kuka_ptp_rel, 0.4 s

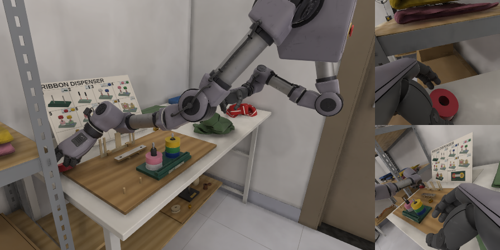R joints -26 -4 138 57 -84 8, 271 -42 175, -30 82 -50, 94 34 0, 29, tips 15 25 125, 22 69 126, 5 69 125, -13 70 122, -33 70 109. L joints 28 14 46 -34 -54 115, 610 522 38, 46 6 -88, 8 -100 -3, 71, tips 15 -4 124, 24 -90 126, 5 -90 126, -11 -40 66, -27 -37 59. Torso joints 522. Base. Camera -102 835 437, 53 -77 -35, -82 -57 3

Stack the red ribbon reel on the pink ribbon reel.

L: PTP_REL {A1 1.34, A2 -0.16, A3 -3.25, A4 -1.13, A5 1.66, A6 1.31}
L: GRIP(56.6)
L: SET_thumb({thumb_x 0.1, thumb_y -3.8, thumb_z 0.0})
L: SET_index({index_x -0.4, index_y 4.9, index_z 0.0})
L: SET_middle({middle_x 0.0, middle_y 4.9, middle_z 0.0})
